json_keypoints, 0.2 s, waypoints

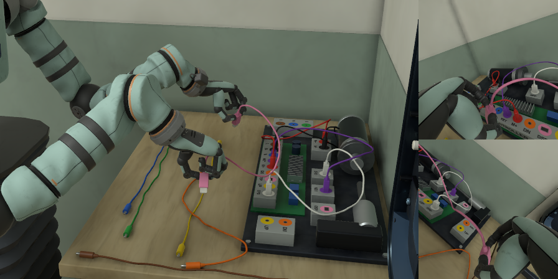R 534 -83 1001, 6 19 -98, 100 5 7, 5, tips 14 24 92, 15 47 94, 5 37 53. L 557 217 1000, 49 -12 -86, -52 -83 -18, 5, tips 15 -26 90, 15 -50 92, 6 -37 54. Base. Camera 681 -1001 1484, -14 91 -40, 99 16 1
{"right": {"points": [526.6, -105.8, 1118.3, 521.0, -83.4, 999.9, 546.3, -82.1, 1001.6], "thumb": [13.7, 24.4, 92.0], "index": [15.3, 47.4, 94.4], "middle": [5.2, 37.4, 53.2]}, "left": {"points": [498.0, 231.5, 1104.0, 550.1, 207.0, 998.0, 563.1, 227.8, 1002.5], "thumb": [14.8, -26.2, 90.4], "index": [15.2, -50.2, 92.1], "middle": [5.7, -37.1, 53.5]}, "base": [0.0, 0.0, 0.000]}

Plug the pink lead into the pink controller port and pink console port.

{"right": {"points": [546.1, -109.0, 1113.5, 543.0, -81.2, 996.4, 562.8, -79.2, 998.0], "thumb": [17.1, 45.4, 78.9], "index": [20.7, 25.4, 76.8], "middle": [5.2, 37.5, 53.1]}, "left": {"points": [510.6, 218.7, 1104.5, 574.0, 196.4, 1004.6, 582.1, 214.4, 1007.7], "thumb": [16.7, -43.7, 80.8], "index": [19.1, -32.2, 79.6], "middle": [5.7, -37.1, 53.4]}, "base": [0.1, -0.1, 0.000]}
